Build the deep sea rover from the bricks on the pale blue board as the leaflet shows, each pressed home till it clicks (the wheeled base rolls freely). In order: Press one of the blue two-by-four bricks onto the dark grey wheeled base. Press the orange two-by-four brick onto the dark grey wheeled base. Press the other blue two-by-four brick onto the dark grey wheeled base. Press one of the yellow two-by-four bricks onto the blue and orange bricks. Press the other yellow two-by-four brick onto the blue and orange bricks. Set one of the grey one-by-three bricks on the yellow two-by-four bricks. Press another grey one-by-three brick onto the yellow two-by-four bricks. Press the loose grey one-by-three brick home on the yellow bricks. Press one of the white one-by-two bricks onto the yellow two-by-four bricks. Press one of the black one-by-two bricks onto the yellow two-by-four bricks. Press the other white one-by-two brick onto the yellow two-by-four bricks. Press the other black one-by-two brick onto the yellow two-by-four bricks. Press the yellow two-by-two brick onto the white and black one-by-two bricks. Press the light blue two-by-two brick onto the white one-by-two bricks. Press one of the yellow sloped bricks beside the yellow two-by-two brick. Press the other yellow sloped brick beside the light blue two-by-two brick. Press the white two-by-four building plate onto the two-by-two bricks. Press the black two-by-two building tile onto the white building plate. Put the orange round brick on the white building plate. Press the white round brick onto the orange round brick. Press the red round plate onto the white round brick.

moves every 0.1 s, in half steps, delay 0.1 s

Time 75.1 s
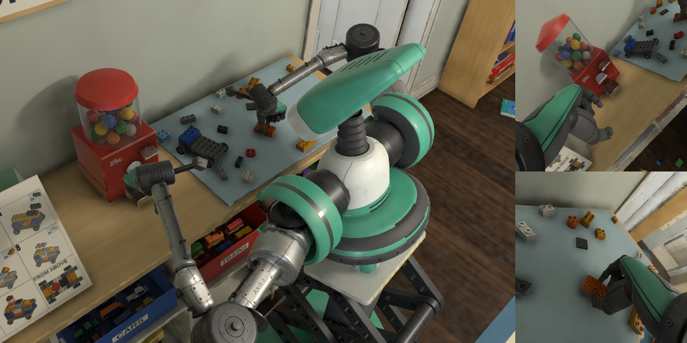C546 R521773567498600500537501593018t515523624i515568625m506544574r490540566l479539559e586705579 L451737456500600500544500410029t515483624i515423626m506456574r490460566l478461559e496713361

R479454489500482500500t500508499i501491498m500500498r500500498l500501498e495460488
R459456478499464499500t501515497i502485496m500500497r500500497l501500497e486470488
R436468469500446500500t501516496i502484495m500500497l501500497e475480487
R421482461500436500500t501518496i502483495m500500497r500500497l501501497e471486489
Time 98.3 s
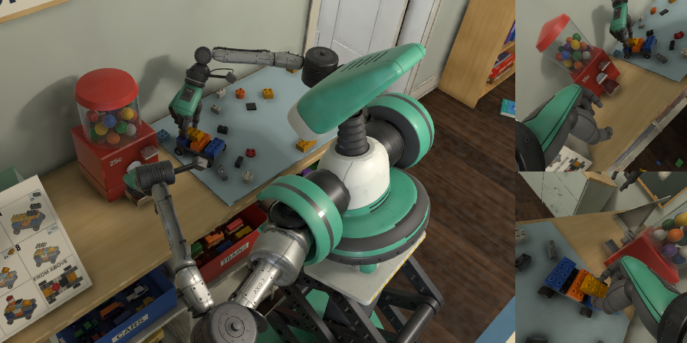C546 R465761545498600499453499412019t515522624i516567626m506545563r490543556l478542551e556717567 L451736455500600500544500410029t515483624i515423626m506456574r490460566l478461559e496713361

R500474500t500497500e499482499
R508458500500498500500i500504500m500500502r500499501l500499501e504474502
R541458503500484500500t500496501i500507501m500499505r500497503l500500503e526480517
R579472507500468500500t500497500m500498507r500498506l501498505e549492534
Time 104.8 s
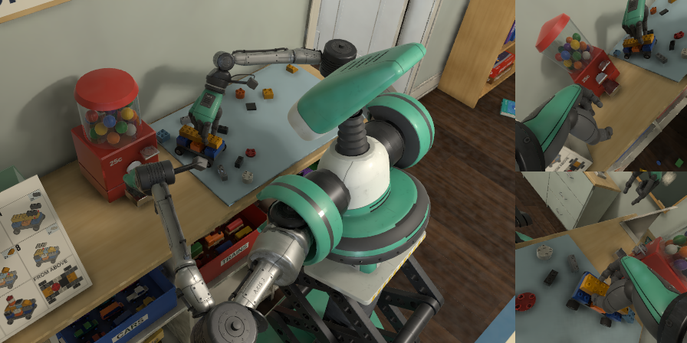C546 R479760538498600500454499411015t515526624i515567625m507545563r490542556l478542551e570715575 L451736456500600500544500410029t515483624i515423626m506456574r490460566l478461559e496713361

R503512500
hold
R501512501
hold
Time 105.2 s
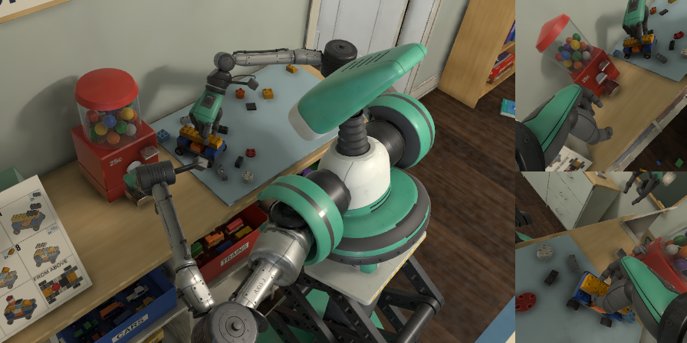C546 R479760538498600499454498411015t515526624i515567625m507545563r490542556l478542551e570716575 L451736455500600500544500410029t515483624i515423626m506456574r490460566l478461559e496713361

hold
hold
R500516500t503526491i504476491m500499501r500501500l500500501e500498500
R500522500t504535486i506467486
R501526501
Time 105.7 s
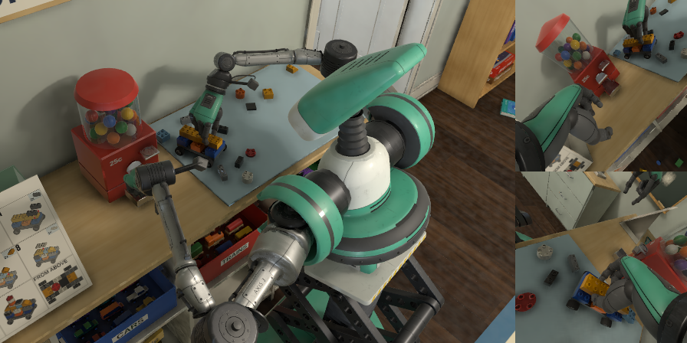C546 R479760538498600499454498411015t515526624i516567625m507545563r490542556l478542551e570715575 L451736455500600500544500410029t515483624i515423626m506456574r490460566l478461559e496713361

R501528501
R501528501m500501499l500500499
R500530500
hold
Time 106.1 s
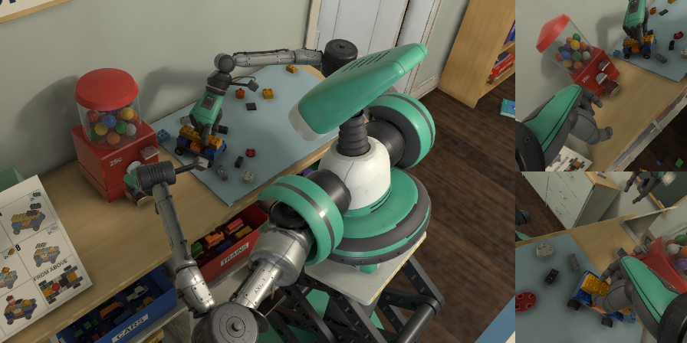C546 R479761538497600500453498411014t515527624i515566624m507545563r490543556l478542551e570716575 L452736455500600501544501410029t515483624i515423626m506456574r490460566l478461559e496713361

hold
hold
hold
hold
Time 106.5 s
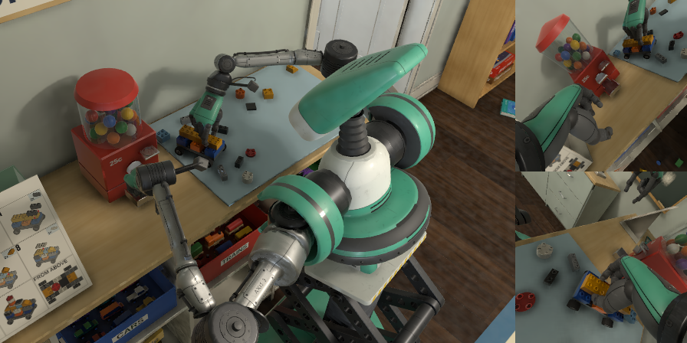C546 R479761538497600499453498412014t515527624i515566624m507545562r490543556l478542551e570716575 L452736455500600500544500410029t515483624i515423626m506456574r490460566l478461559e496713361

R501514501
R501500501t503527490i505475491
R500498500500500497500t501509498i502491498
R500498500t500499500i499500500
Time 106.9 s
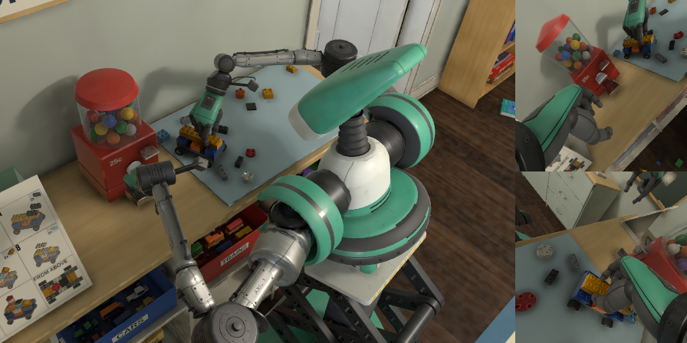C546 R479761538498600499454498411015t515527624i515567624m507545562r490543556l478542551e570716575 L451737455500600500544500410029t515483624i515423626m506456574r490460566l478461559e496713361

R501496499t499499500i498501500
Rt499499500i499502500
R500496500t500498500i500502500
R500492500
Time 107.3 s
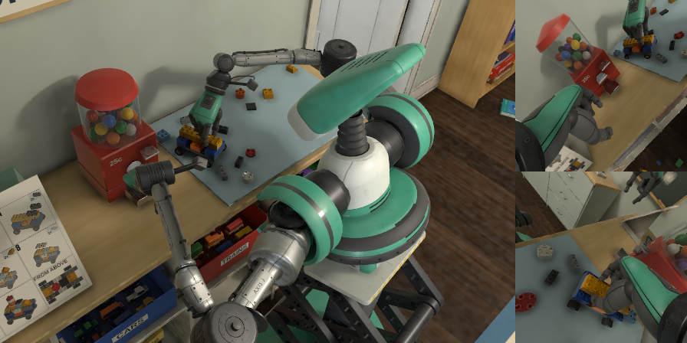C546 R479761538498600499454499411018t515524624i515569625m507545562r490543556l478542551e570716575 L451736455500600500544500410029t515483624i515423626m506456574r490460566l478461559e496713361

R500474500
R498454507500502500500t500496500i500503500m500499504r500499502l501499503
R484446533500516500500t500491500i500509500m500498507r500498506e500472497
R468450566500532500500t500486500i500515501m500498507r500499505l501498506e496468496
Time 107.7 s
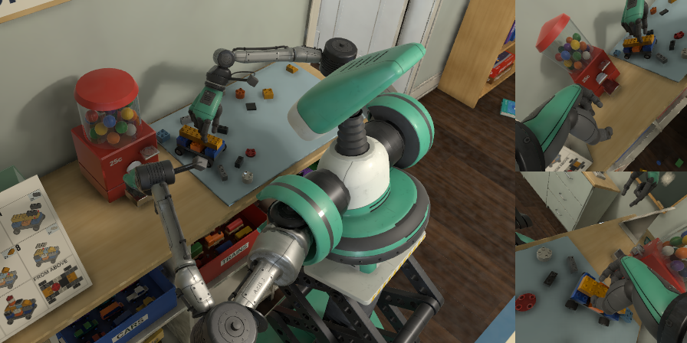C546 R479756539498600499453499412021t515522624i515571625m507545563r490543556l478541551e570714575 L451736456500600500544500410029t515483624i515423626m506456574r490460566l478461559e496713361

R453470597500546500500i500512501m500499507r500499503l500499504
R445490615500554500500i500506500m500500505r500500502l500500503
R442510620500558500500r500500502l500500502
R446524614501554501500r500500502e475504487
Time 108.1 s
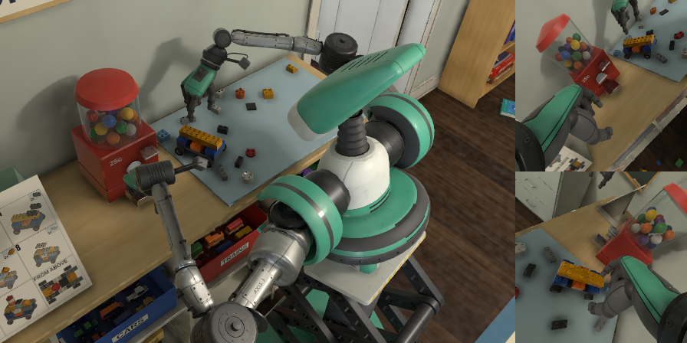C546 R470749556499600499430498428040t515509624i515585626m507543572r490541562l478540557e568710574 L451736455500600500544500410029t515483624i515423626m506456574r490460566l478461559e496714361

R458550587501542501500r500500502l500500502e476514489
R470572559501530501500m500500501r500500502
R484574530503516500500l501500501
R494558514r500499501
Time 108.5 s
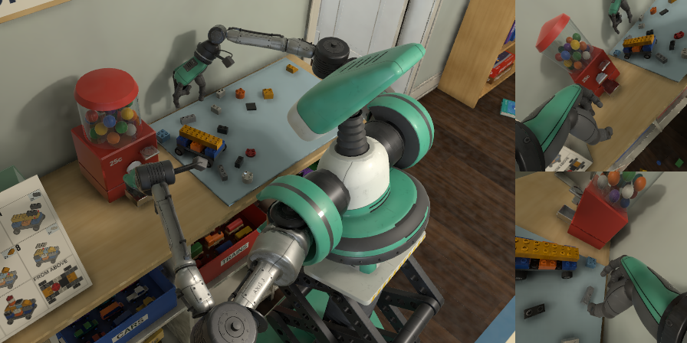C546 R461758574498600499412498453041t515508624i515585625m507543574r490541564l478540559e563713571 L451736455500600500544500410029t515483624i515423626m506456574r490460566l478461559e496714361

R499532501r500499501
Rl500499500
hold
hold
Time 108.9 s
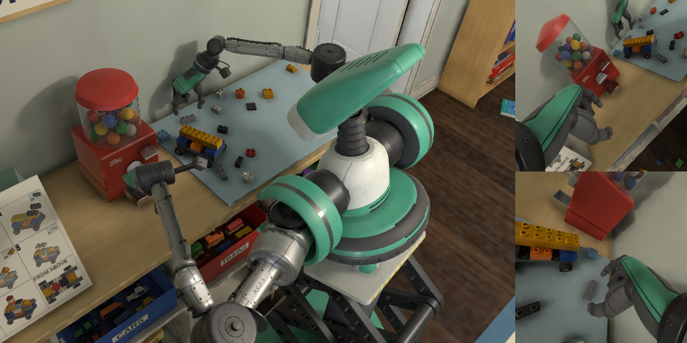C546 R460765576498600500411499455041t515508624i515585625m507543574r490540566l479539559e563717571 L451736456500600500544500410029t515483624i515423626m506456574r490460566l478461559e496714361

R500514500
R497530500499500501500t500503500i500497500
R497538500t500505500i500495500
R499532499i500495500
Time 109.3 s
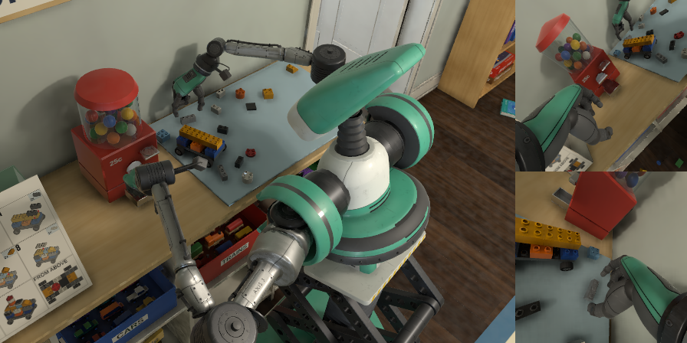C546 R460768576498600500411498455041t515508624i515584625m507543574r490540566l479539559e562718571 L451736455500600500544500410029t515483624i515423626m506456574r490460566l478461559e496714361

R501518499t500504500i500495500
R501506499t499504500i500495500
Ri500495500
Rt500504500i500495500
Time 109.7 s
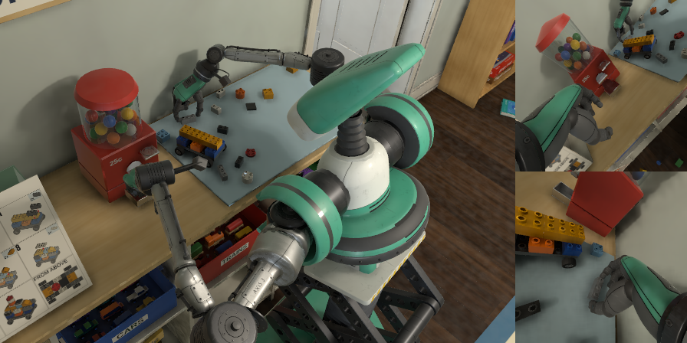C546 R460773576498600500411498455032t515514624i515578625m507543574r490540566l479539559e562721571 L451736456500600500544500410029t515483624i515423626m506456574r490460566l478461559e496714361

Rt500504500i500495500
R500498500t501504500
R500480500t501510499i501490499m500500497r500500498l500501498
R500458497500502500500t501517497i502484496r500500497l501500497e504472502
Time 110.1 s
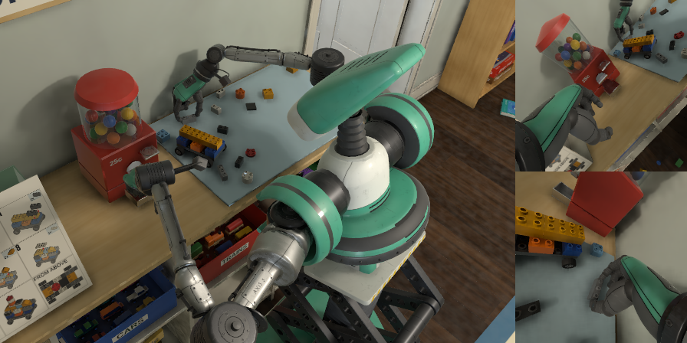C546 R460772576498600500411498455029t515515625i515575626m507543574r490540566l479539559e562721571 L451736456500600500544500410029t515483624i515423626m506456574r490460566l478461559e496714361

R502432487500514500500t501517497i502484496m500500497l501501497
R504418478501530499500t501519497i502482496m500500497r500500497l501501497
R508430461501552499500m500500497r500500497
R508454447500570500500m500500497l500500498e539418505
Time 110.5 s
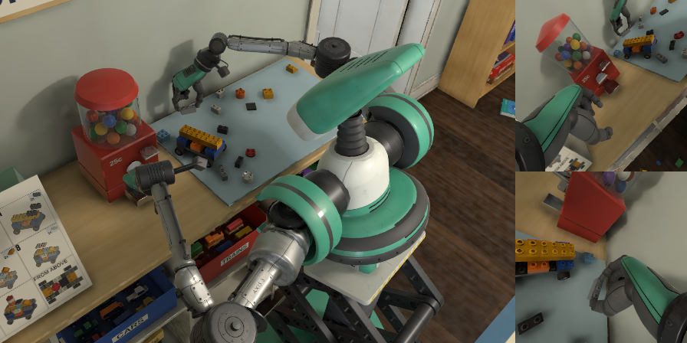C546 R460759573498600500405498468027t515517624i515574625m507543570r490540562l479540555e565713573 L451736456500600500544500410029t515483624i515423626m506456574r490460566l478461559e496714361

R510470440499578501500m500500497r500500497l500500498
R510472440499578501500
R507474442500574500500m500500497r500501497l500501498
R505480449500564500500e481436461
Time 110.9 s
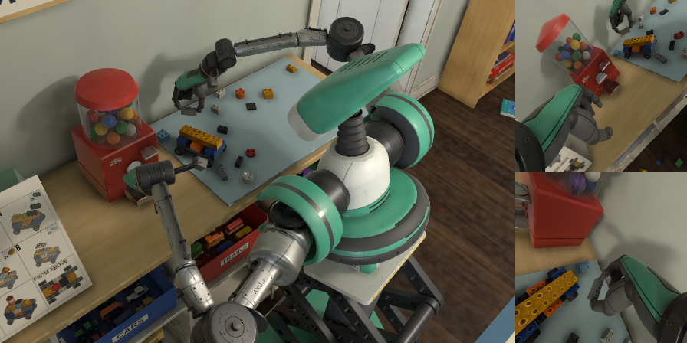C546 R463752559498600500403498525027t515517625i514574625m507543566r490540558l479540553e570692570 L451736455500600500544500410029t515483624i515423626m506456574r490460566l478461559e496714361

R504498466499544501500m500500497l500501498e480460469
R502514482499526501500m500501498r499501499e484484482
R502518493
hold
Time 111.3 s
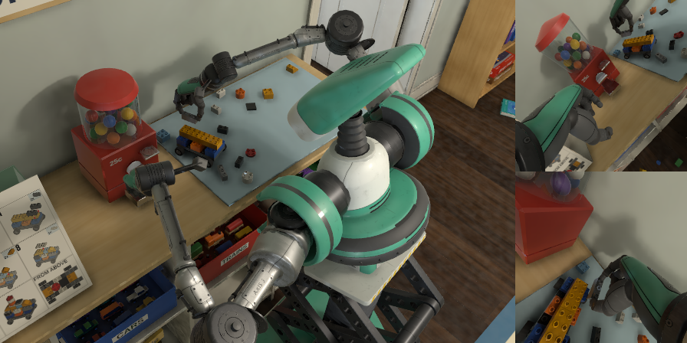C546 R463753554497600499411498545027t515517625i514574625m507544563r490541557l478541551e567687565 L451737456500600500544500410029t515483624i515423626m506456574r490460566l478461559e496714361

Rm500501499r500501499
hold
hold
hold
R497502500
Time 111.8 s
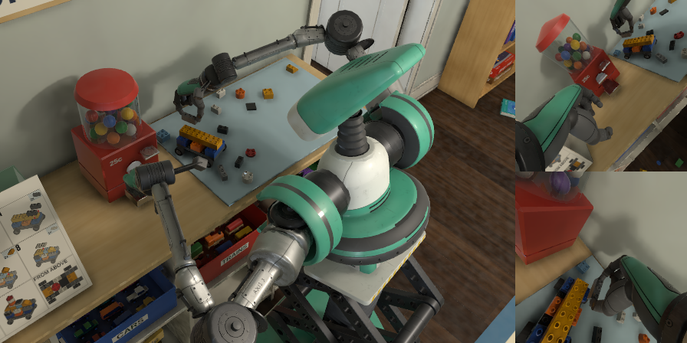C546 R463753554498600499411498545028t515517625i514574625m507545562r490542556l478541551e567687565 L451736455500600500544500410029t515483624i515423626m506456574r490460566l478461559e496714361

R494506497
R494514497
R499520499
R503522500500498500500
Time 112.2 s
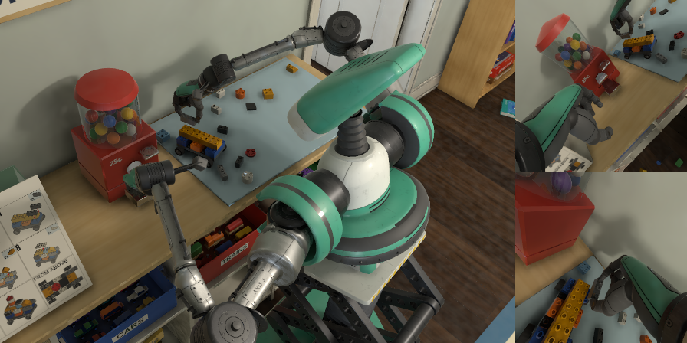C546 R462755554498600499411498545028t515517625i514574625m507545562r490542556l478541551e566688565 L451736455500600500544500410029t515483624i515423626m506456574r490460566l478461559e496714361

R501520499
R499514499
R497508497
R497504500
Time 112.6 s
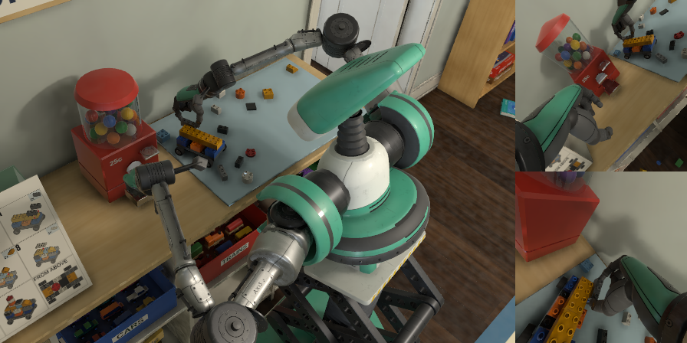C546 R462759553498600499410498544028t515517625i514574625m507545562r490542556l478541551e565690566 L451736456500600500544500410029t515483624i515423626m506456574r490460566l478461559e496714361

R499504499
R499506499
R499510499
R500518500
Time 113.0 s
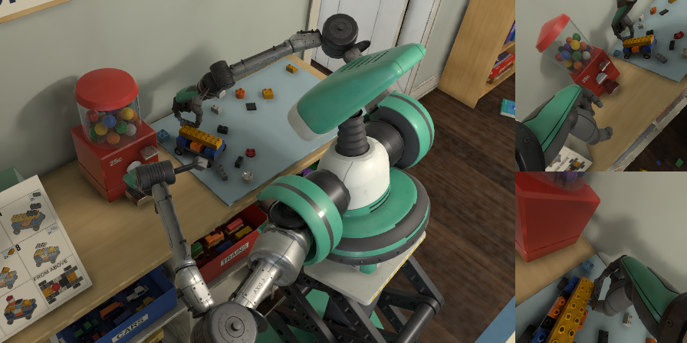C546 R462759553498600499410498545028t514517624i514574625m507545562r490542556l478541551e565690565 L451736455500600500544500410029t515483624i515423626m506456574r490460566l478461559e496714361

R503524500
R503522500
hold
hold
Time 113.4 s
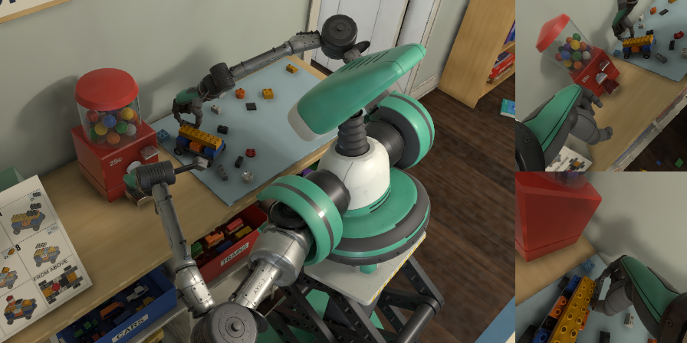C546 R462760553497600499410498544028t514517624i514574625m507545562r490542556l478541551e565691566 L451736455500600500544500410029t515483624i515423626m506456574r490460566l478461559e496714361

hold
hold
hold
hold
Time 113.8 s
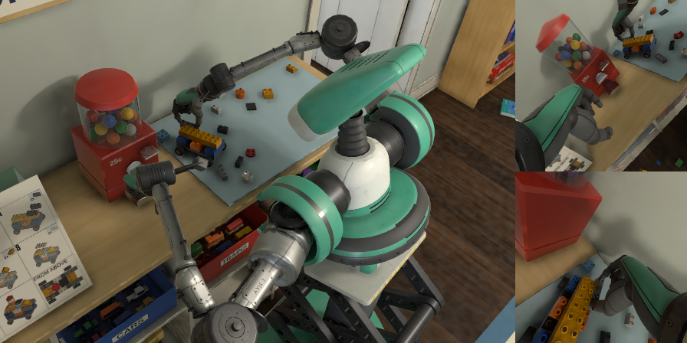C546 R462760553497600499410498544028t514517624i514574625m507545562r490542556l478541551e565691566 L451736455500600500544500410029t515483624i515423626m506456574r490460566l478461559e496714361

hold
hold
R501506501 L509502516t500503500i500498500
R501498501t500514498i502486498r500501500 L521506535t500506500i500494500
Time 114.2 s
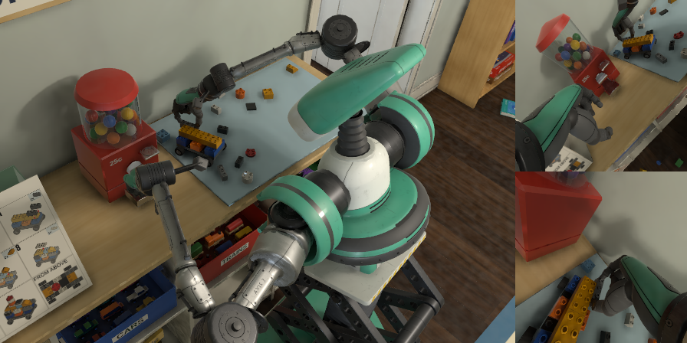C546 R462760553497600499410498544028t514517624i514574625m507545562r490542556l478541551e565691566 L452736455500600500545500410029t515483624i515423626m506456574r490460566l478461559e496714361

R500496500t500505499i501495499 L538510563500502500500i500495500
R500490500t500499500i500501500r500499500 L551510580499504501500
R500472500t500499500i500501500r500499500e504486496 L563514596
R504452502e513478496 L569516602500504500500
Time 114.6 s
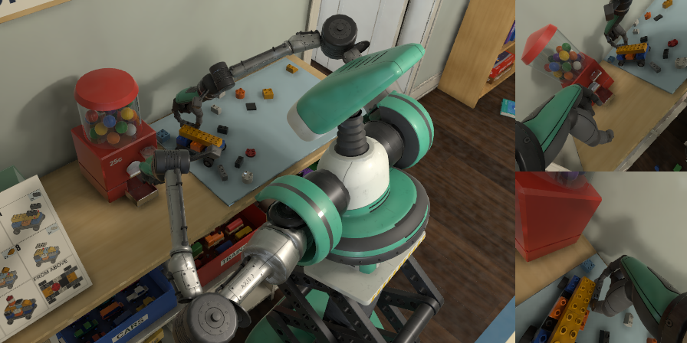C546 R462758553498600499411498545031t514515624i514575625m507545562r490542556l478541551e565690566 L461739472499600499543500410037t515489624i515418626m506456574r490460566l478461559e483715369

R521428508t500499500i500501500e533466500 L573516607500504500500
R545422516500498500500t500501500i500502500m500499504r500500503l500500502 L571516608500504500500
R579436531500496500500m500498507r500499504l500499503 L571516611501504501500
R610462541499496499500t501501500m500499508r500497504l501498506 L573518610e435522648
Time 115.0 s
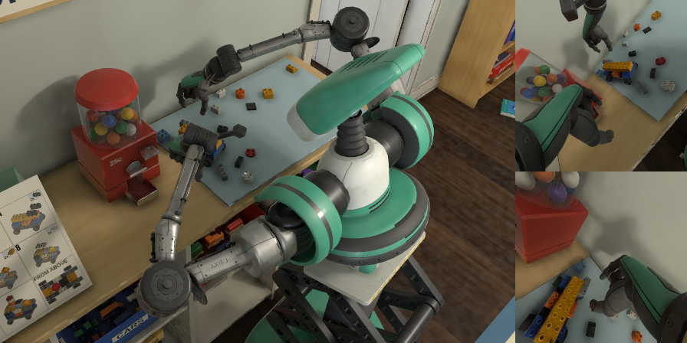C546 R468745555497600499410497544031t514515624i514577625m507544564r490542558l478541552e571685566 L473742491500600500541500409037t515489624i515418626m506456574r490460566l478461559e467719386

R625480546500496497500t501501500m500500507r500499506 L571522605500504503500e453516648
R628484546500496497500m500500505l500500503 L568530598e471514635
R628488546500494497500l500500502 L552552575
R627488544497494497500r500500502l500500502 L534568550501502499500
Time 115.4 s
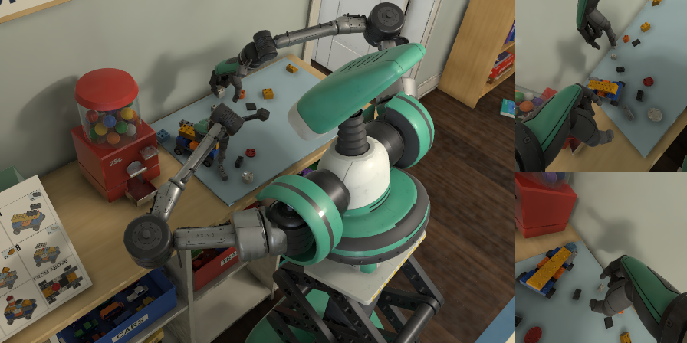C546 R496740566497600500409498541029t515516624i514577625m507543573r490540564l478540557e603687575 L487749514498600499539500408037t515489624i515418626m506456574r490460566l478461559e456724421

R627488544499494496500i501500500r500500502e630566509 L517568525
R627486544 L508550509
R625486546500496497500 L501526501501500501500
R625486546500494497500 L501508499
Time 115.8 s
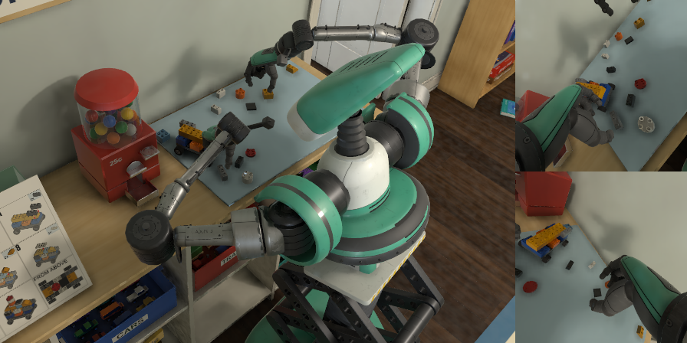C546 R521738576498600500408498538029t515516624i515577625m507543574r490540566l479539559e629701575 L489760518499600500539500408037t515489624i515418626m506456574r490460566l478461559e456730423

R628488546499494496500
R625488546499494496500
R616488541
R602492537500496497500
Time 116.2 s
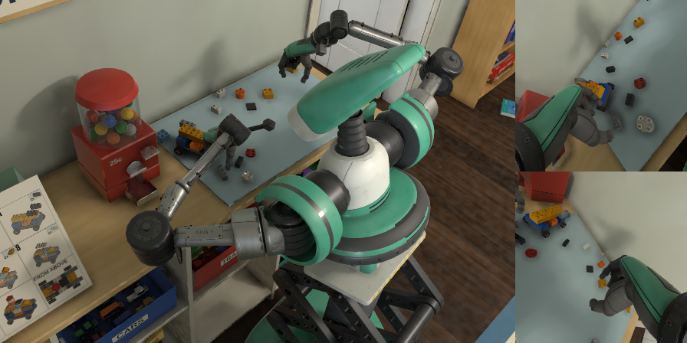C546 R543736585499600500406499535029t515516624i515577625m507543574r490540566l479539559e644714570 L489760518499600500539500408037t515489624i515418626m506456574r490460566l478461559e456730423

R572502526e538540468
R543512518499498499500
R518512508
hold
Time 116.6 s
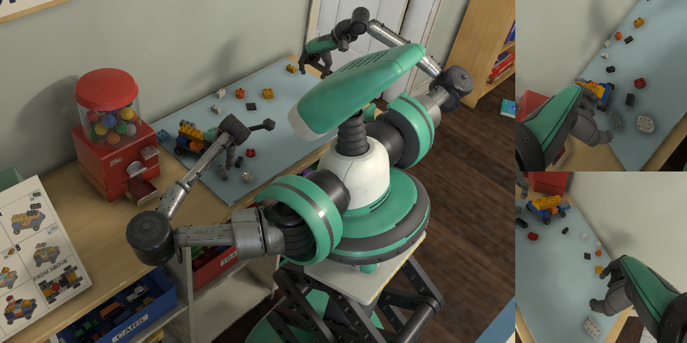C546 R556736590499600500406499534029t515516624i515577625m507543574r490540566l479539559e652724563 L489760518498600500539500408037t515489624i515418626m506456574r490460566l478461559e456729423

hold
hold
L500512500
L500526500
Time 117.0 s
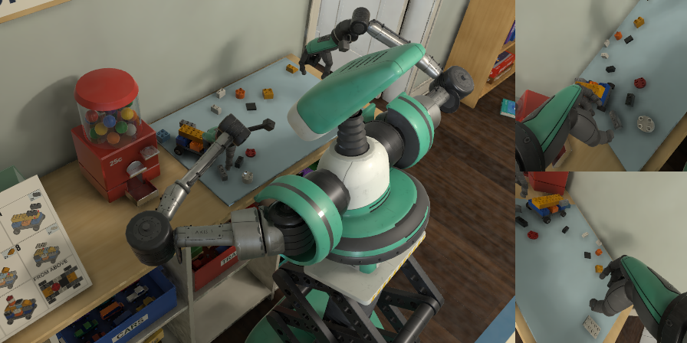C546 R556737590500600500406500534029t515516624i515577625m507543574r490540566l479539559e652725562 L489760518498600500539500408037t515489624i515418626m506456574r490460566l478461559e456730423

L499536499
L499538499501500499500
L500536500
L500532500t500499500i500501500
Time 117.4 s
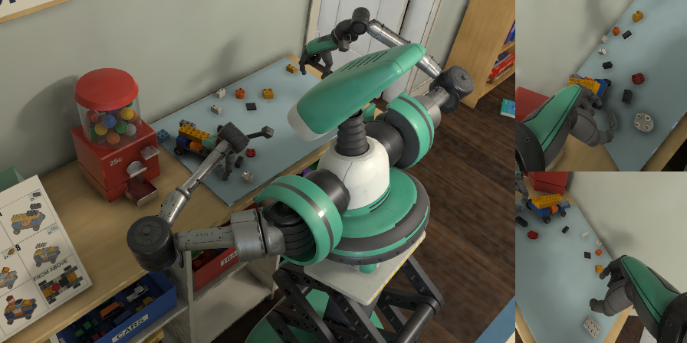C546 R556737590500600500406500534029t515516624i515577625m507543574r490540566l479539559e652725562 L489767518499600500539501408037t515489624i515418626m506456574r490460566l478461559e457732422

L500528500
L501526499t500496500i500502500e502504496
L501514499t500495500i500505500
hold
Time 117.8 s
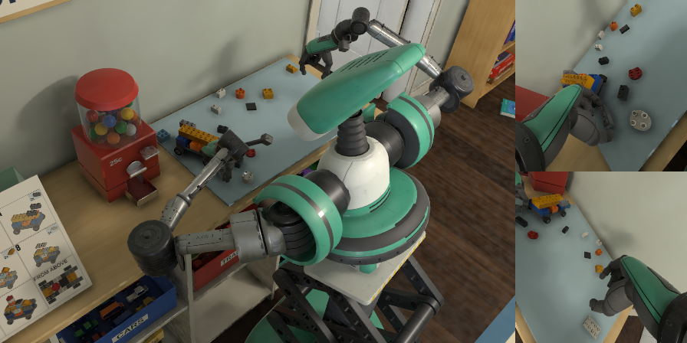C546 R556737590500600500406500534029t515516624i515577625m507543574r490540566l479539559e652725562 L489773518499600500539501408034t515487624i515419626m506456574r490460566l478461559e457735420

L500500500t500496500i500505500
Lt500496500i500505500
Lt500501500i500502500
Lt500495499i500506499m500500499r500500499
Lt501488498i501512498m500500497r500500497l501499498
L500496500t501482497i501517497
L500482500i502516497m500500497r500500497l501499497
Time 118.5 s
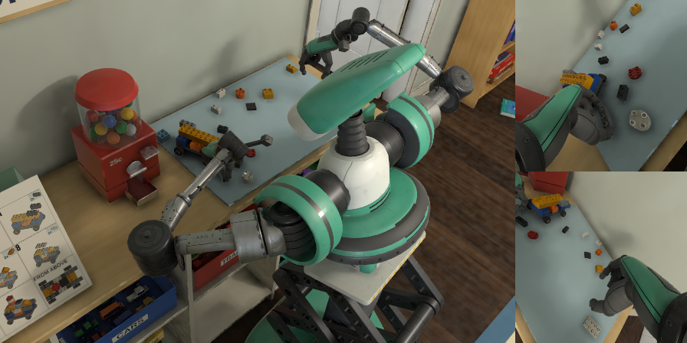C546 R556737590500600500406500534029t515516624i515577625m507543574r490540566l479539559e652725562 L489773518499600500539501408027t515483624i515425625m506456572r490460565l479461558e457735420

L500464500t501482497i502518496m500500497r500500497
L497440503500498500500m500500497r500500497l500500498
L491422508500494500500m500500497r500500497l500500498
L472408523500482500500m500500497r500500497l500500498
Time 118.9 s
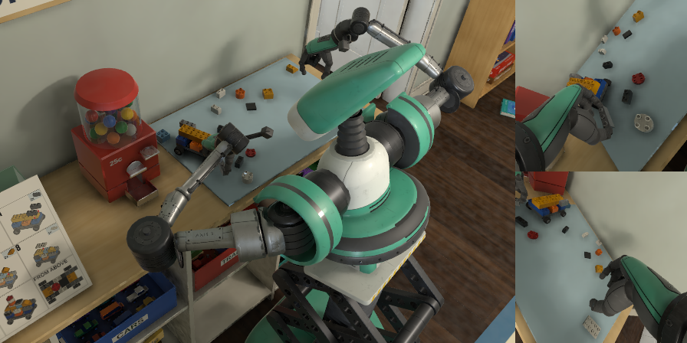C546 R556737590500600500406500534029t515516624i515577625m507543574r490540566l479539559e652725562 L489764518499600501540501408027t515483624i515426625m506456569r490460561l479460555e457732421

L452410536500470500500e495456548
L431430555500458500500m500500497r500499497l500499498
R500500500 L416456565499446501500
L409480572500440500500m500500497l500499498
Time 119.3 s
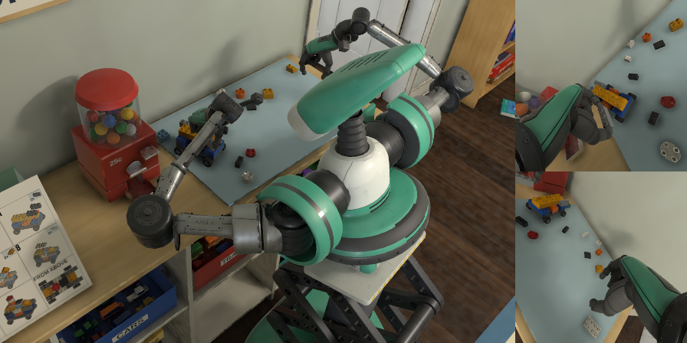C546 R556737590500600500406500534029t515516624i515577625m507543574r490540566l479539559e652725562 L478748526500600500560501420027t515483624i515426625m506456565r490459558l479460553e456725430

L406496572501440501500
L415510564501446501500m500499498r499499499l500499499e515490564
L431520552500456503500
L457528531500474503500
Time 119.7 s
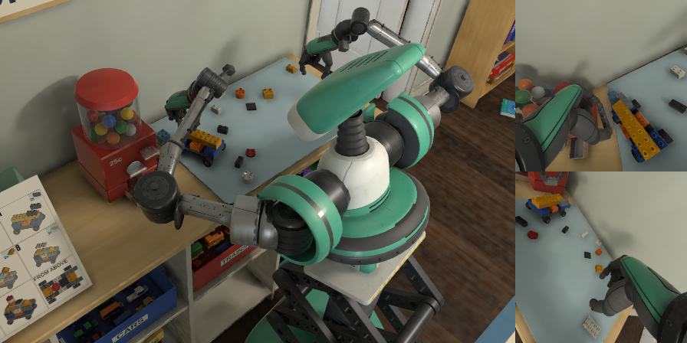C546 R556737590500600500406500534029t515516624i515577625m507543574r490540566l479539559e652725562 L460748539501600500586499449027t515483624i515426625m506456563r490459557l478459551e458722445

L482534513501490501500r500498499
L496524501
hold
hold
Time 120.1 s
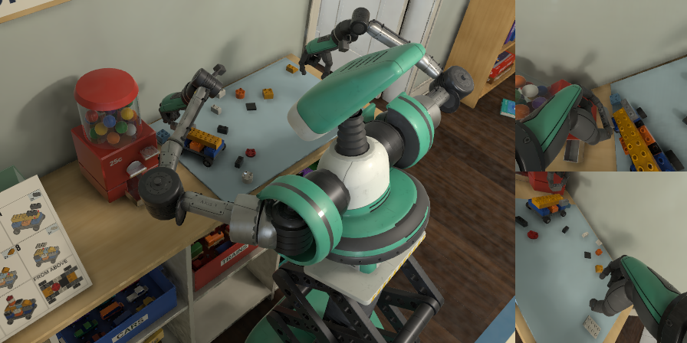C546 R556737590500600500406500534029t515516624i515577625m507543574r490540566l479539559e652725562 L456753542500600500590500456027t515483624i515426625m506455562r490457556l478458551e459723449

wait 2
L500500500
L500508500500498500500
L500522500
L500530500
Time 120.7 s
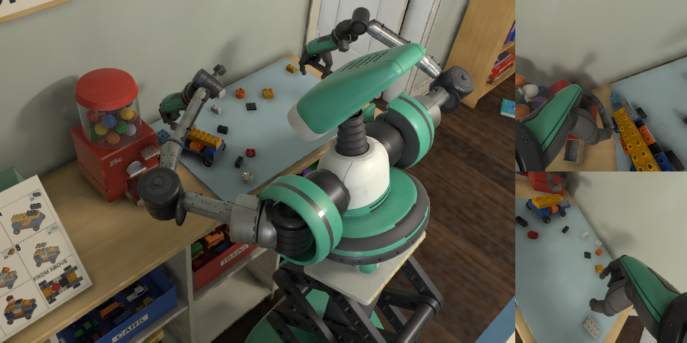C546 R556737590500600500406500534029t515516624i515577625m507543574r490540566l479539559e652725562 L456753542500600500590500456027t515483624i515426625m506455562r490457556l478458551e459724449

L500526500
L501518501
L501510501
L500506503
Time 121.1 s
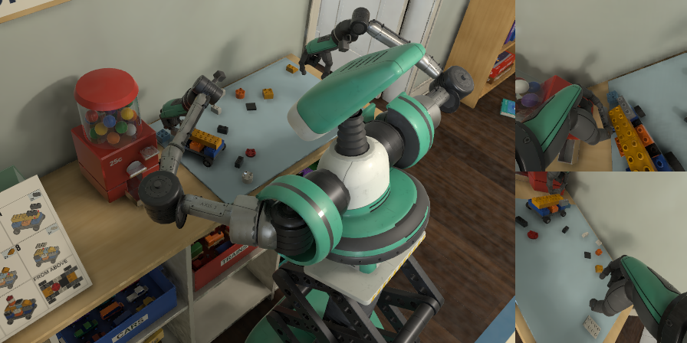C546 R556737590500600500406500534029t515516624i515577625m507543574r490540566l479539559e652725562 L456759542500600500590500457027t515483624i515426625m506455562r490457556l478458551e459726449

L500504503
L500506503
L501506501
L500512500
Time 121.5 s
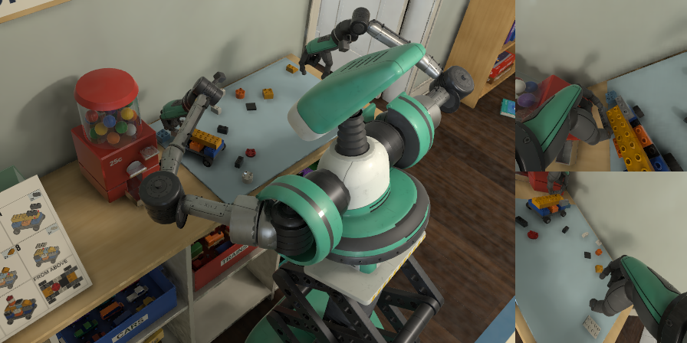C546 R556737590500600500406500534029t515516624i515577625m507543574r490540566l479539559e652725562 L456760543500600500590500457027t515483624i515426625m506455562r490457556l478458551e460727449

L501520499
L500522497
hold
hold
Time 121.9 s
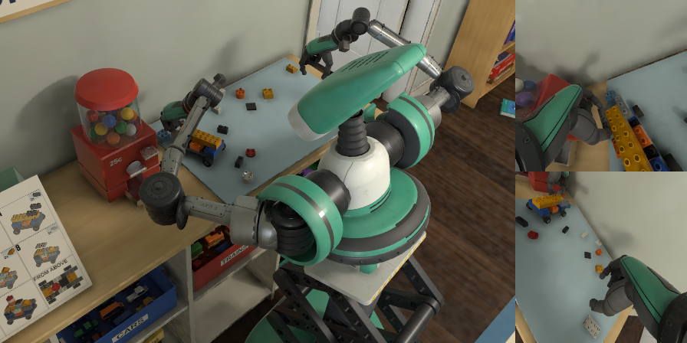C546 R556737590499600500406500534029t515516624i515577625m507543574r490540566l479539559e652724562 L456761543499600501590501457027t515483624i515426625m506455562r490457556l478458551e460728449

hold
hold
hold
hold
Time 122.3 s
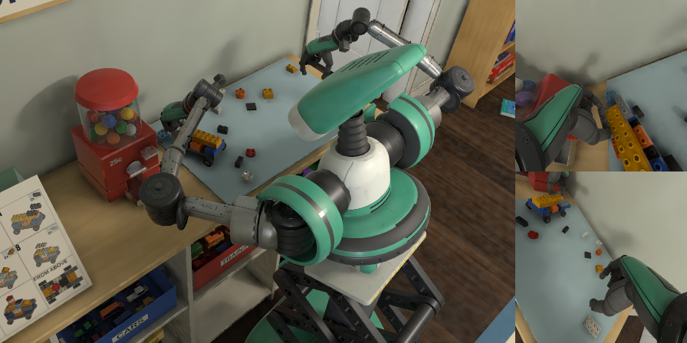C546 R557737590500600500406500534029t515516624i515577625m507543574r490540566l479539559e653725562 L456761542499600501590501457027t515483624i515426625m506455562r490457556l478458551e460728449

hold
L500506500
L500498500t501486498i502513498
L500496500t500495500i500504500
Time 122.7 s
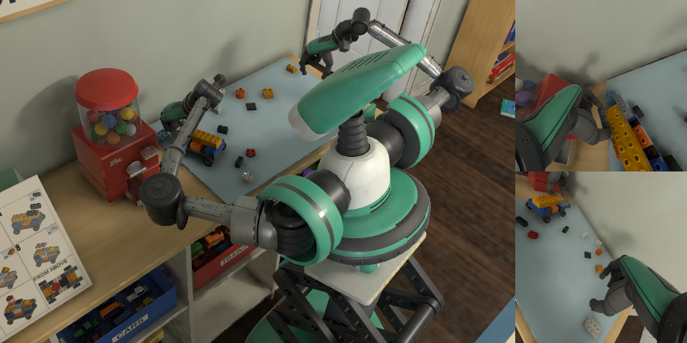C546 R557737590500600500406500534029t515516624i515577625m507543574r490540566l479539559e652725562 L456761542499600500590501457027t515483624i515426625m506455562r490457556l478458551e460728449

L500494500t500501500i500499500e499490499
L501488499t500501500i500499500
L500482500t500501500i500498500
L500480500t500502500i500498500
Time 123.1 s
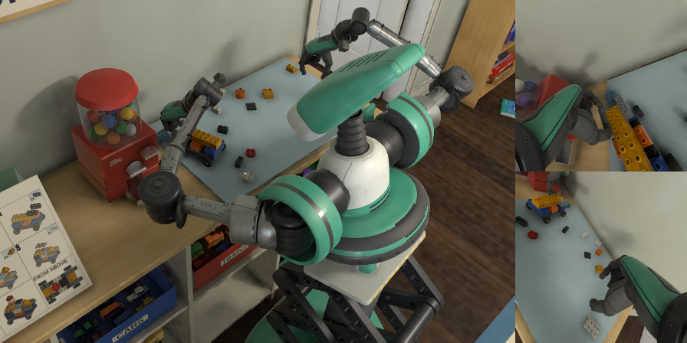C546 R556737590500600500406500534029t515516624i515577625m507543574r490540566l479539559e652725562 L456760542500600500590500457030t514485624i515424625m506455562r490457556l478458551e459726449

L500480500i500497500m500501502r500501502l500501501
L500480500i500497500m500501506r500502504l501502503
L501482501t500496500i500503500m500501512r500503510l501503508
L507486507t501494500i500505500
